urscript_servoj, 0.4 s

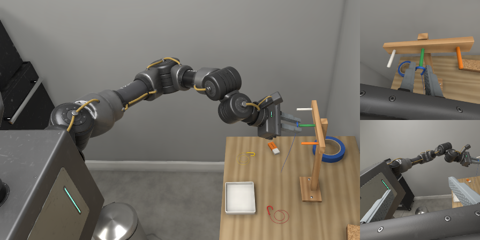R joints 70 38 -35 110 -56 45 -89, 428 -80 563, -35 93 -12, 93 33 -16, 110. L joints 57 62 -48 111 -60 -54 -85, 636 460 322, 81 22 -54, -1 -92 -39, 19. Torso joints 882. Camera 524 -303 1082, -21 71 -68, 98 14 -16
servoj([1.2298, 0.6588, -0.6041, 1.9281, -0.9745, 0.7782, -1.5471]) # right
rq_move(0) # right
servoj([0.9978, 1.0906, -0.8451, 1.9348, -1.0482, -0.9358, -1.4855]) # left
rq_move(212) # left
set_torso([0.882])

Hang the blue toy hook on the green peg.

servoj([1.2294, 0.6586, -0.6023, 1.9322, -0.9734, 0.7761, -1.5435]) # right
servoj([1.0044, 1.0459, -0.8550, 1.8380, -0.9528, -0.9300, -1.6065]) # left
rq_move(172) # left
